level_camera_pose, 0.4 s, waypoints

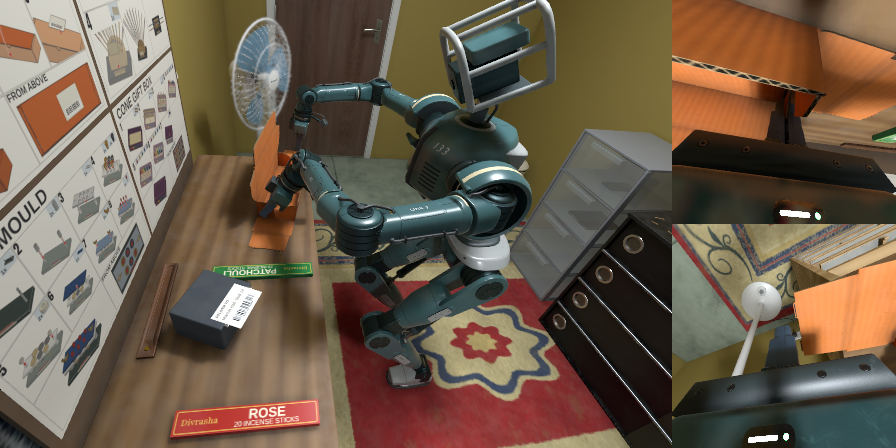R -82 626 1202, -10 99 0, -5 -1 -100, 0. L -140 608 757, -55 84 2, -4 0 -100, 2. Base. Camera 634, 7 64 77, 99 -11 0
R480657550490599500495499400000 L465652439445584502496500400002 B500500500

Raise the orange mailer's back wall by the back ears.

R480657549490599499495499400000 L465653439446584502496499400000
